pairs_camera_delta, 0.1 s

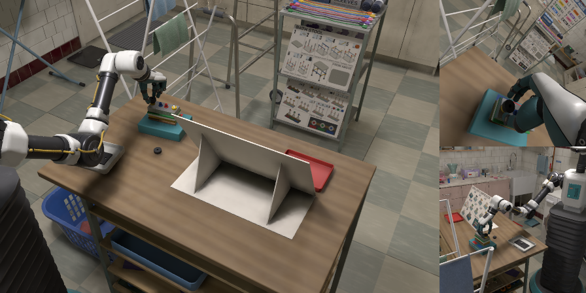R -242 -177 1531, -1 76 65, 47 -57 67, 30, tips 16 24 124, 23 70 125, 6 70 125, -10 40 62, -22 39 55. Base. Camera 993, -1 -76 -65

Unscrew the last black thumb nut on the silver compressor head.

position x=-1 y=+1 z=+1 rotation rx=-0.4 ry=+23.8 rz=+19.8 grip=+1 thumb thumb_x=+0 thumb_y=+0 thumb_z=+0 index index_x=+0 index_y=+0 index_z=+0 middle middle_x=+0 middle_y=+1 middle_z=+1 ring ring_x=+0 ring_y=+0 ring_z=+1 little little_x=+0 little_y=+0 little_z=+4 | base forward=+0 left=+0 turn_left=+0.0
